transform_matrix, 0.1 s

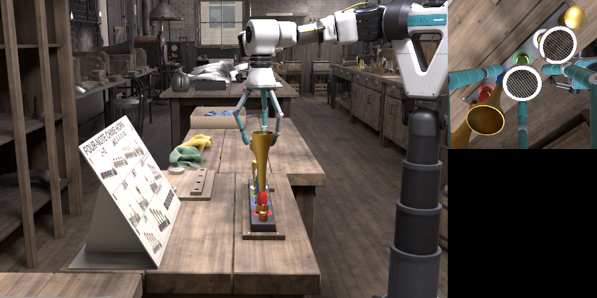R 522 -260 194, 0 0 -100, -85 53 0, 65, tips 0 -39 199, 34 19 200, -34 20 199. Base. Camera 1578 600 471, -71 -67 -22, -69 73 -1
matrix: -0.531 -0.847 0.003 0.522 -0.847 0.531 0.004 -0.260 -0.005 0.000 -1.000 0.194; gripper: 0.065; thumb: 0.000 -0.039 0.199; index: 0.034 0.019 0.200; middle: -0.034 0.020 0.199
base: 0.000 0.000 0.000

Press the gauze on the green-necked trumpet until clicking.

matrix: -0.531 -0.847 0.003 0.523 -0.847 0.531 0.004 -0.259 -0.005 0.000 -1.000 0.204; gripper: 0.066; thumb: 0.000 -0.040 0.199
